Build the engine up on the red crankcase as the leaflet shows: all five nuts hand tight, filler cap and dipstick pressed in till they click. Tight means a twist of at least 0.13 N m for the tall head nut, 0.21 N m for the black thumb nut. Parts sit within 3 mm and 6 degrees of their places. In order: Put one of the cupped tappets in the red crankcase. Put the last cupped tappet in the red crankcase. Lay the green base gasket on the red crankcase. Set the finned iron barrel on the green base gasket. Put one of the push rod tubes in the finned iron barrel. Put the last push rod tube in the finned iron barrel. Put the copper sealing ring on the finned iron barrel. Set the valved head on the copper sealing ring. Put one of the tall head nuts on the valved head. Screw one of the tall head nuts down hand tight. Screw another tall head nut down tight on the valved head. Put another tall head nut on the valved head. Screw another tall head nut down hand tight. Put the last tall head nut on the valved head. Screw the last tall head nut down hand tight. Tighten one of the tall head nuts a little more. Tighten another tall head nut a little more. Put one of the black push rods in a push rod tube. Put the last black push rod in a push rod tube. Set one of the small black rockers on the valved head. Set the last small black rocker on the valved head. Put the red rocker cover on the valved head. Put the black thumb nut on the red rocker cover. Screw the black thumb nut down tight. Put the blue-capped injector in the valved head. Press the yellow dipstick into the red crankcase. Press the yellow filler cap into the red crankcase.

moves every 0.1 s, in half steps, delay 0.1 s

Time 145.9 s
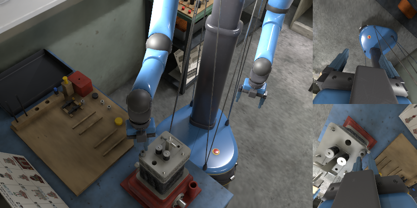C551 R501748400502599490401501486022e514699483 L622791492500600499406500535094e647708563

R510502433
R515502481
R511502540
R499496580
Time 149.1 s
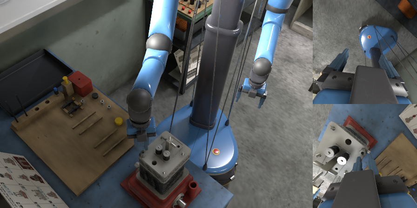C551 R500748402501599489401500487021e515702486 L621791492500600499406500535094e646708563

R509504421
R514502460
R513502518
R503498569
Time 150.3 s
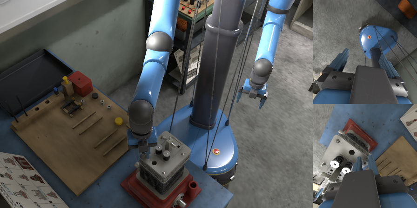C551 R502748395501600496401501486021e515693477 L622791491500600500406500535094e647708563

R502498514506500501500
hold
R501498503502500501500
hold
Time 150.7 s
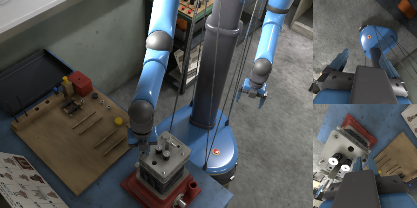C551 R502748397500600499401500486021e515691476 L621791491500600500406500535094e646708563

hold
hold
R500474500
R499448506
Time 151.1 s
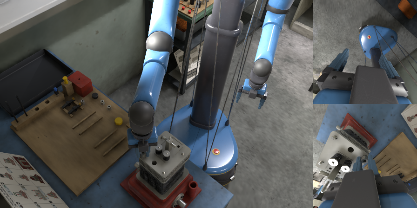C551 R502746397500600500401500486021e515691476 L621791491500600500406500535094e647708563

R492450523498504499500
R482472543498510499509
R470506563500514500500
R459536578499516502500
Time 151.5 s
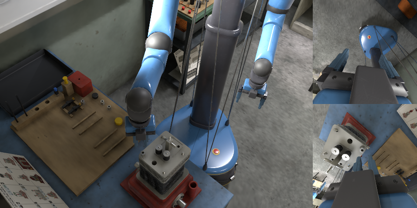C551 R499739403500600498400500491021e514695479 L622791491500600500406500535094e646708563

R458550586499518502500
R458550589498520499500
R458550589498518499500
R458550589499518502500
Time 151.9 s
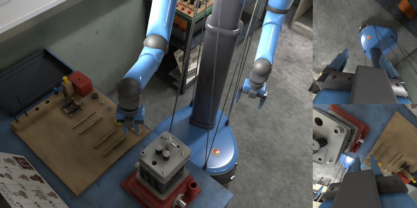C551 R488751424500600497400500506030e512712500 L621791491500600500406500535094e646708563

R459550587499518502500
R460550585499518502500
R460550585497518501500
R459548587497518501500
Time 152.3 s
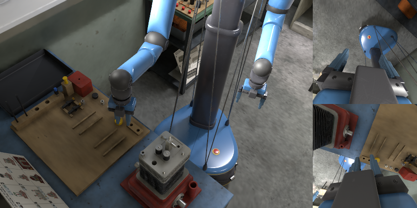C551 R479762443498600495402499520030e513721516 L621791491500600500406500535094e646708563

R459548587499518502500
R459548587499520502500
R459550587499520502500
R459550587497518501500
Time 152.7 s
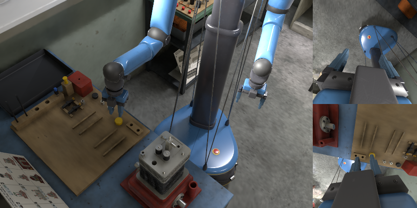C551 R470772459497600494406499533030e515724528 L621791491500600500406500535094e646708563

R460548585497518501500
R460548585499518502500
R458550586499518502500
R458550586499518502500
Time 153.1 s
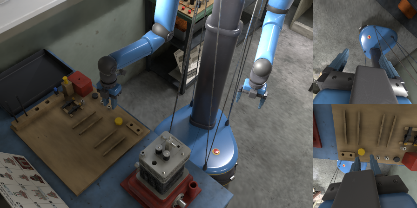C551 R460784481496600493412500547030e520727540 L621791491500600500406500535094e646708563

R459548587499518502500
R460548585499518502500
R461548583497518501500
R464550578499518502500
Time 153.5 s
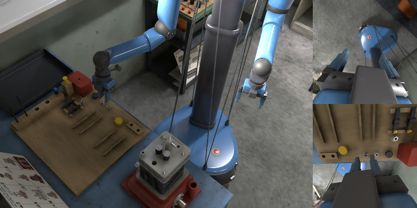C551 R450795499495599491419501559030e522727544 L621791491500600500406500535094e646708563

R474550554499512502500
R485546528500506500500
R493532510502502501500
R497518501
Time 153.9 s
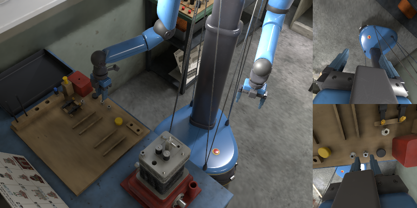C551 R446804507494599491423501564030e521727544 L621791491500600500406500535094e646708563

R500510500
R502506501
R500502500
hold
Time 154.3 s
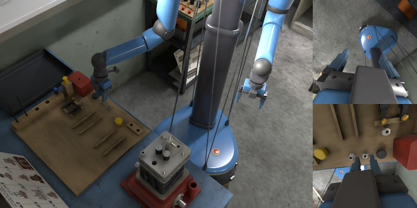C551 R447806507494599492423500563030e520727544 L621791491500600500406500535094e647708563

hold
R500500500
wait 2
R500514500500504500500
R500530500500506500500
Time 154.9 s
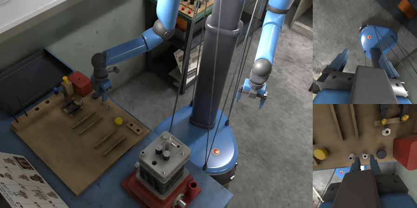C551 R446807507494599492423500564030e520727544 L621791491500600500406500535094e647708563

R500532500500508500500
R498526499
R500514500500504500500
R502504501500502500500
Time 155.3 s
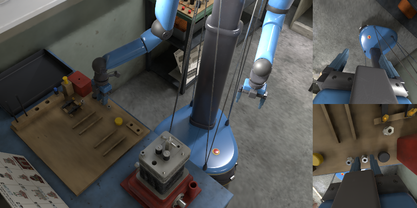C551 R446813507493599492426500567030e518727543 L621791491500600500406500535094e647708563

hold
R500498500500500500482
hold
hold
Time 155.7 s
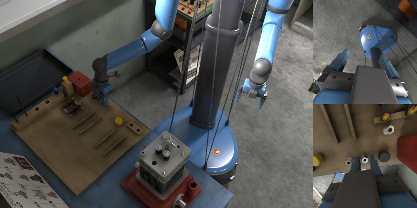C551 R446813507493599492426500568030e518727543 L621791491500600500406500535094e647708563

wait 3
R500500500500500500494
hold
hold
R504478497
R512454490
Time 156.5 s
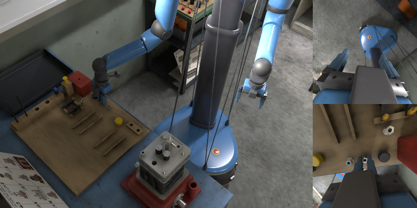C551 R446813507493599492426500568016e519727543 L621791491500600500406500535094e647708563

R528444472500506500500
R545444453500514500500
R557444442500516500500
R562446437498518499500
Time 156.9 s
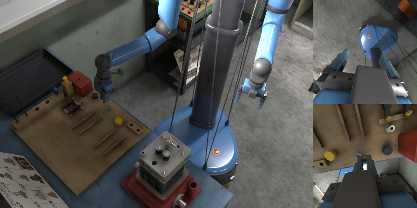C551 R454800500492599493431500572016e526727546 L621791491500600500406500535094e647708563

R563446436498518499500
R563446436499516497500
R563446436499516497500
R563446436498518499500
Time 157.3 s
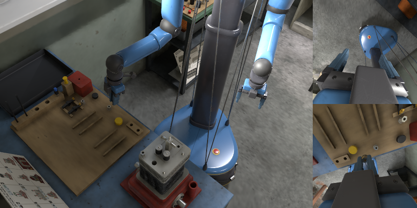C551 R466790488491599494440500580016e528727548 L621791491500600500406500535094e647708563

R563446436500518500500
R563446436501516498500
R564446434499516497500
R564446434499518497500
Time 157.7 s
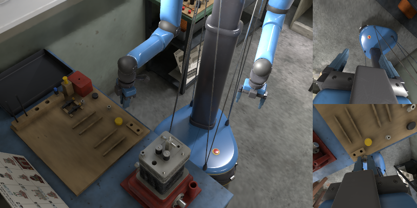C551 R482776473490599495452500588016e526727545 L621791491500600500406500535094e647708563

R561446435498518499500
R561446435498518499500
R564446434499518497500
R565446432498518499500
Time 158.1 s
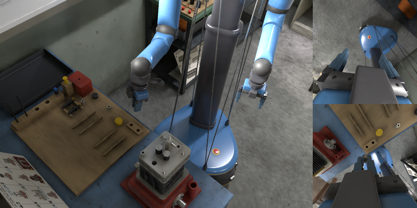C551 R496765459490599496464501593016e523726534 L621791491500600500406500535094e647708563

R563448431494518499500
R561448430489520499500
R561448430488522498500
R560448428486522497500
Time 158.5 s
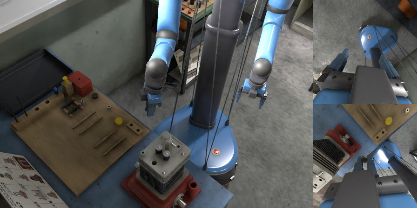C551 R510753444489599492479506597016e525723522 L621791491500600500406500535094e647708563

R558450427486522497500
R559452425488522498500
R559454425490516497500
R558458424496510495500
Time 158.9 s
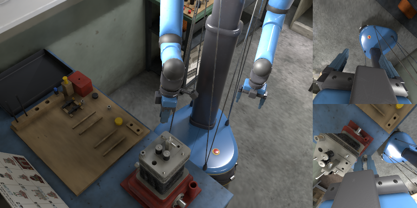C551 R522744430489598485494515599016e527720512 L621791491500600500406500535094e647708563

R553464419502508496500
R546474416508510497500
R532492413513514498500
R520508414513514498500
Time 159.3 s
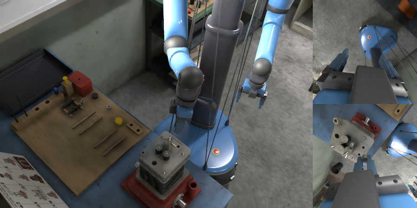C551 R535736411490599489503512599016e533705488 L621791491500600500406500535094e647708563

R511520436510512498500
R505526464510508498500
R500522487507504499500
R498514499504500500500
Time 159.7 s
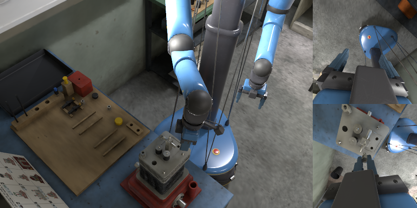C551 R537740399490599498511503599016e535695478 L621791491500600500406500535094e647708563

R499508502
R500506500
hold
hold
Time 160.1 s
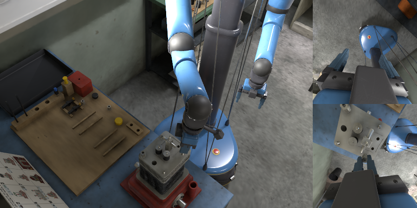C551 R537742399490599500511501599016e535694477 L621791491500600500406500535094e647708563

hold
R499500502
hold
hold
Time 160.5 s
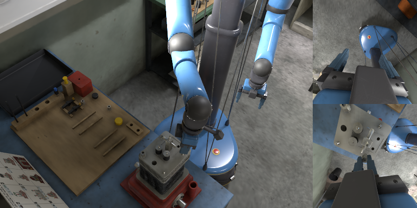C551 R537743399490599500511501599016e535694477 L621791491500600500406500535094e647708563

hold
R500502500
R499504502503500499500
R501506503
R502508501
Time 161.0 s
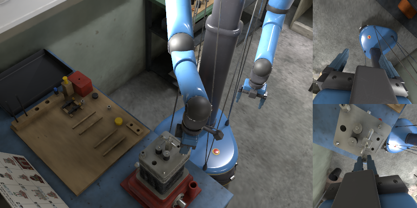C551 R537743399490599501511500599016e534694477 L621791491500600500406500535094e647708563

R500510500
R499512502
R499514502
R500516504
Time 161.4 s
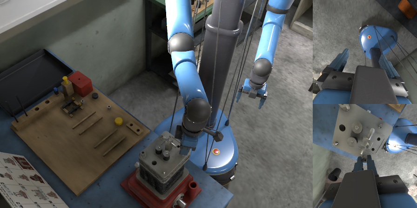C551 R537745398490600501511500599016e534694477 L621791491500600500406500535094e647708563

R500508504
R500504504
hold
hold
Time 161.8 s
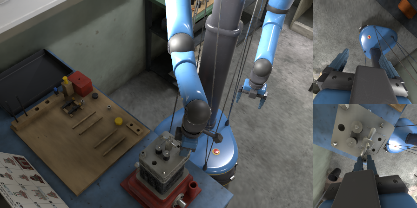C551 R537747398490600501511500599016e534694477 L621791491500600500406500535094e647708563

R500504504500502500510
R500504504500502500505
hold
hold
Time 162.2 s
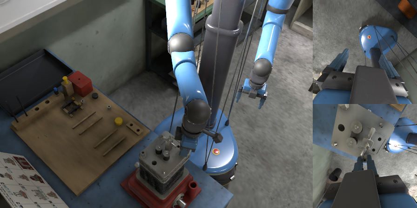C551 R537747398490600500512501599017e534694478 L621791491500600500406500535094e646708563

hold
hold
R502500501502500501500
R510502498502500505500
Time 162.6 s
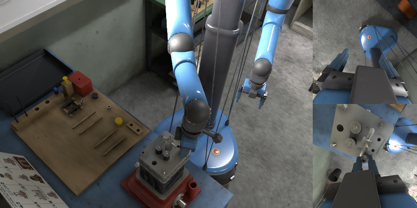C551 R537747399490599501512500599021e535694477 L621791491500600500406500535094e647708563

R519504494503498511500
R522504498502498514500
R512500504502500514500
R474502511
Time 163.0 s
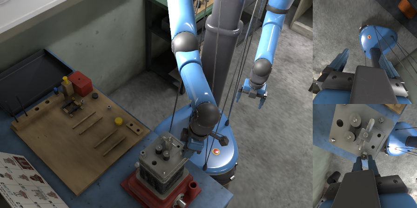C551 R541748398480598503511500599022e539692476 L621791491500600500406500535094e647708563

R440500512501500503500
R451500504
R491500486
R540498480
